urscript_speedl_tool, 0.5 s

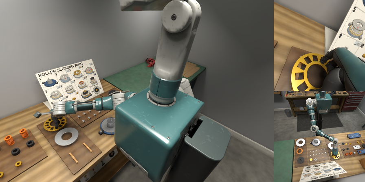R -441 732 621, -13 99 -6, -56 -2 83, 45, tips 15 6 124, 15 87 125, 6 44 65, -10 41 58, -21 39 53. Base. Camera 757, 6 57 82, 99 -11 0

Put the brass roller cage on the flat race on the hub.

speedl(in_tool([-0.033, -0.023, -0.055, 0.00, 0.00, 0.00]), a=5)
rq_move(176)
set_thumb([-0.001, 0.005, -0.002])
set_index([0.000, -0.004, -0.002])
set_middle([0.000, 0.002, -0.002])
set_ring([-0.002, 0.003, -0.004])
set_little([-0.001, 0.002, -0.002])
set_base([0.000, 0.000, 0.000])
